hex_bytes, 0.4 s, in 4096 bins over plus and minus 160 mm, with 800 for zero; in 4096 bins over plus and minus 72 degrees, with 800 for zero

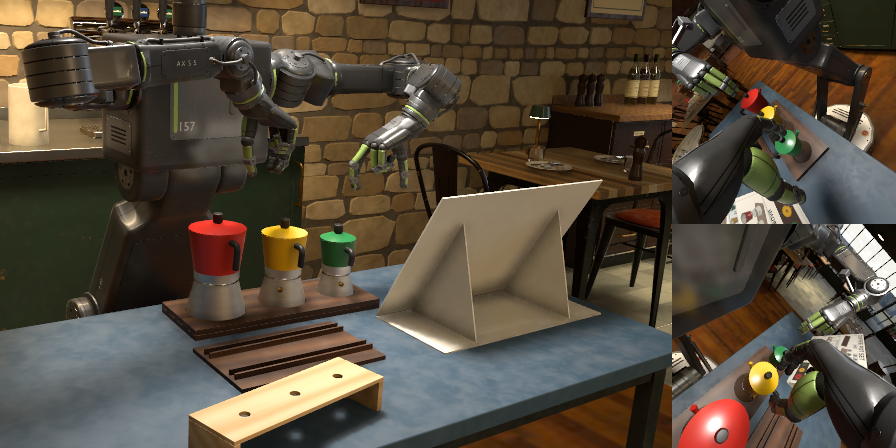R -111 289 1461, 1 100 0, 65 -1 76, 40, tips 15 19 124, 24 74 125, 7 74 125, -10 40 66, -21 39 59. L 107 339 1620, 0 100 1, 95 0 31, 85, tips 15 3 125, 24 -97 126, 6 -97 125, -10 -40 66, -22 -39 60. Base. Camera 567, 2 26 97, 100 -6 0

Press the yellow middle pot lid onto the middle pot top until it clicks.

done
